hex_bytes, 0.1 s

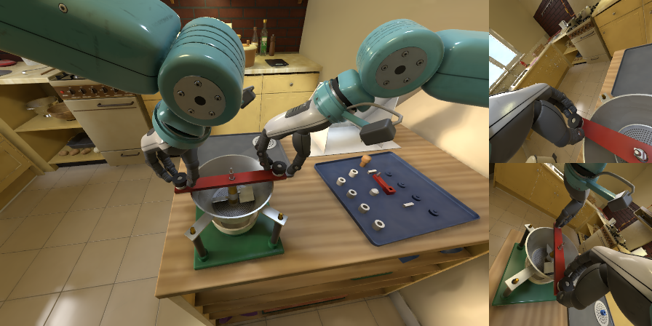R 72 242 258, 1 100 -1, -91 1 42, 32, tips 15 23 124, 24 70 126, 6 70 126. L -122 241 224, 0 100 0, 91 0 -41, 32, tips 15 -23 124, 24 -70 126, 7 -70 125. Base. Camera 1300, 0 67 74, 100 0 0

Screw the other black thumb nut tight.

8008008008027FF599BA880181F8008007DA8008007DA8007FB7FD7FE7FF7F3599B747FE7E18007FF82B7FF800821800800800800
